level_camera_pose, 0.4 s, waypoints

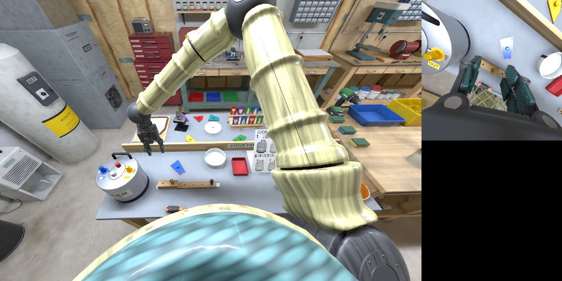R -287 573 456, -1 100 1, 96 1 28, 51. Base. Head -20 48. Camera 860, 0 74 67, 100 0 0
R428643364499600501596501528051 B500500500 E500500

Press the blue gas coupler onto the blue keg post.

R465642372499600501577500563051 E501500
